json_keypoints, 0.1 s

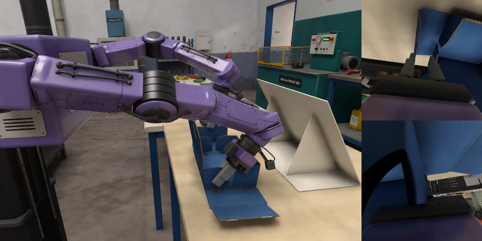R 507 -96 33, -66 -4 -75, 5 -100 0, 6. L 540 186 112, -30 2 -95, 1 -100 -2, 36. Base. Camera 372 -675 413, 6 95 -31, 100 -7 -4
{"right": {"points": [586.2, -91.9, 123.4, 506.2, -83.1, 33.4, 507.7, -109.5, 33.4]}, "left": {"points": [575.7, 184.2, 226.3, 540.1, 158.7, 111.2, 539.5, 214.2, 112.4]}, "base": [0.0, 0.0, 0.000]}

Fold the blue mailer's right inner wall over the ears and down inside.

{"right": {"points": [585.3, -91.9, 119.2, 504.0, -84.2, 30.6, 505.2, -108.2, 30.6]}, "left": {"points": [579.1, 209.3, 229.6, 548.0, 185.4, 112.8, 547.7, 240.9, 114.7]}, "base": [-0.1, 0.0, 0.000]}
